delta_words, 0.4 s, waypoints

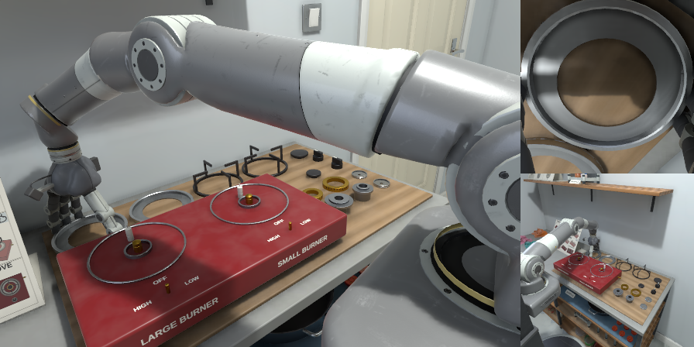R -423 438 671, 0 100 0, -89 0 45, 152, tips 0 -92 176, 30 86 180, 0 88 177, -30 83 178. Base. Camera 1289, -3 43 90, 100 6 0

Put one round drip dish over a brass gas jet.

R right 2 up 32 near 2 tipaway 0 close 10t500516506i500497501m500486504r500493502
